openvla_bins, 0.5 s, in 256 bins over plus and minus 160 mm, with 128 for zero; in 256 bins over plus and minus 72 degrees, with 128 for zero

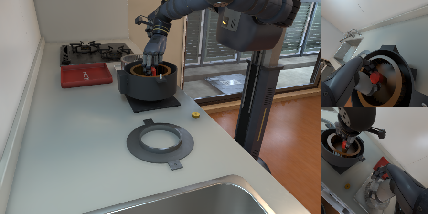R -13 -325 1144, -2 88 47, -85 23 -47, 33, tips 15 23 124, 24 70 125, 7 71 126, -10 40 66, -22 39 60. L -38 -141 965, -2 88 48, 33 -44 83, 30, tips 15 -23 124, 24 -69 125, 6 -68 126, -10 -43 56, -22 -42 51. Base. Camera 454, 2 -88 -47

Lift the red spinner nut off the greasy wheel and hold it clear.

128 128 128 128 128 128 87 128 128 128 128 128 128 128 128 128 128 128 128 128 128 128 128 127 128 129 57 90 39 128 128 128 128 128 128 128 128 128 128 128 128 128 128 128 128 128 128
